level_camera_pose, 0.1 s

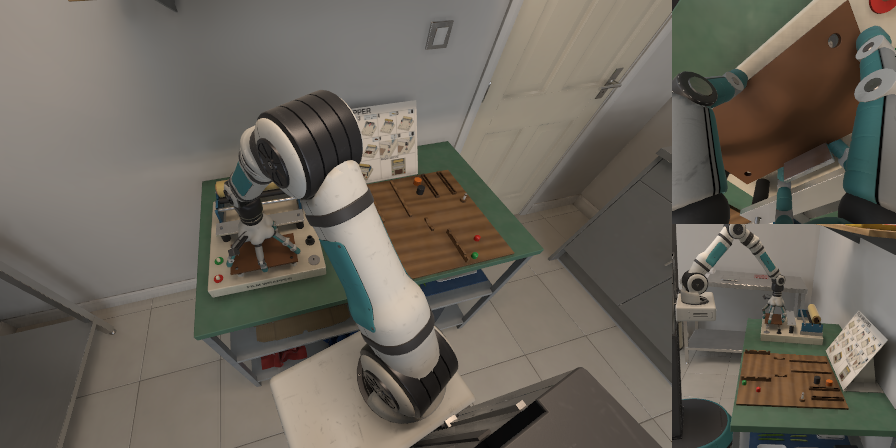R -223 724 494, 0 100 -1, -23 1 97, 113, tips 0 -69 146, 100 -33 139, 36 51 147, -37 51 147, -103 -34 137. Base. Camera 818, 0 77 64, 100 0 0
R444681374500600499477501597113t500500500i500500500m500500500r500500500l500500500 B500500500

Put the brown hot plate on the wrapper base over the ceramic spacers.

R444681374500600499477501597097t500533496i494502503m502473496r498473496l506503504
